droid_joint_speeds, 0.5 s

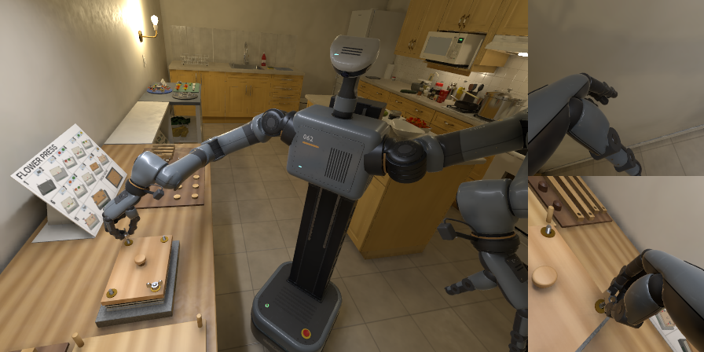R joints 19 56 -15 105 33 -77 48, 612 -394 982, 0 0 -100, 93 -36 0, 8, tips 17 33 123, 25 59 125, 6 55 124, -13 42 57. L joints 61 136 -60 130 -97 72 -99, 379 443 1116, -1 0 -100, -50 -87 1, 96, tips 17 13 122, 29 -106 123, 6 -107 125, -18 -107 121. Torso joints 693. Camera 839 223 1548, -72 -45 -53, -57 82 8

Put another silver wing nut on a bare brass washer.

[-0.01, -0.01, -0.01, -0.02, -0.02, 0.03, 0.00, 1.00, 0.000, 0.000, 0.000, 0.000, 0.000, 0.000, 0.000, 0.000, 0.000, 0.000, 0.000, 0.000, 0.00, 0.00, 0.00, 0.00, 0.00, 0.00, 0.00, 0.00, 0.000, 0.000, 0.000, 0.000, 0.000, 0.000, 0.000, 0.000, 0.000, 0.000, 0.000, 0.000, 0.000]
